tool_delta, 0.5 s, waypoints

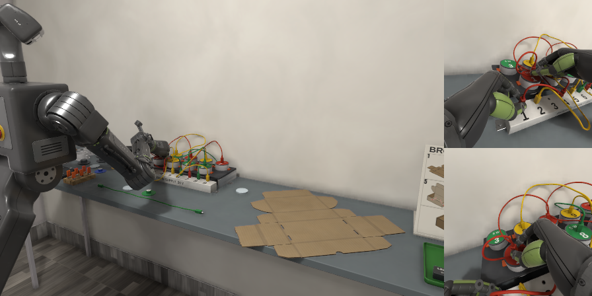R -308 440 1532, -26 68 69, 90 -9 43, 0, tips 16 38 124, 16 58 125, 7 45 63, -10 43 56, -22 42 51. L -397 480 1514, 70 63 -34, -54 16 -83, 0, tips 18 -37 124, 16 -56 126, 7 -45 63, -10 -43 56, -22 -42 51. Base. Camera 1339, 0 26 97, 100 0 0

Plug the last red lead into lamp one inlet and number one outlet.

R489498508501500498501t503530485i505471485m500500500r499499501l500500500 L489506510499499501501t502470486i507533483m500500500r500500501l500500500 B500500500
